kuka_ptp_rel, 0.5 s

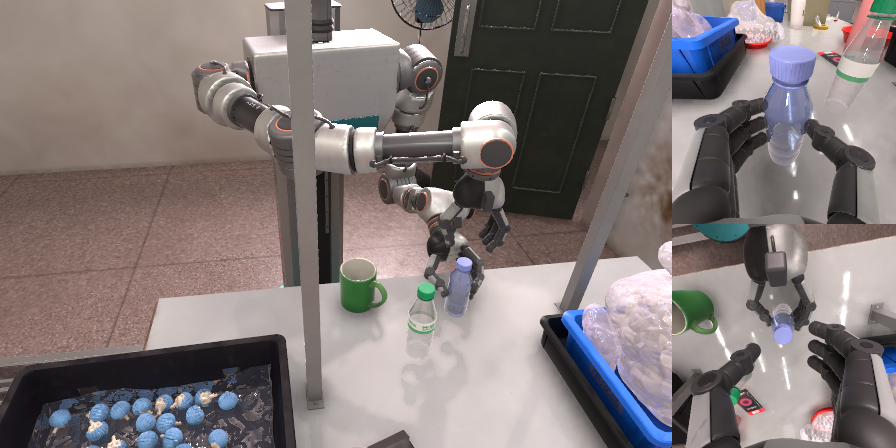R joints 89 -13 -78 48 -99 99 165, 558 155 939, 0 0 -100, 25 97 0, 55, tips 0 -37 145, 23 36 147, 0 36 147, -23 36 147. L joints -10 -2 1 125 -163 46 -110, 560 154 809, 93 -19 -33, -21 -98 -3, 43, tips 0 33 145, 23 -27 146, 0 -27 146, -23 -26 146. Torso joints 611. Base. Camera 1173 -318 1475, -79 25 -57, 30 95 0

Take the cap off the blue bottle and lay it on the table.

R: GRIP(55.7)
L: PTP_REL {A1 -3.59, A2 4.42, A3 -3.19, A4 -8.67, A5 16.62, A6 -25.77, A7 -11.00}
L: GRIP(63.5)
L: SET_thumb({thumb_x 0.0, thumb_y 8.8, thumb_z 0.2})
L: SET_index({index_x 0.0, index_y -12.3, index_z 0.2})
L: SET_middle({middle_x 0.0, middle_y -11.4, middle_z 0.2})
L: SET_ring({ring_x 0.0, ring_y -13.0, ring_z 0.2})
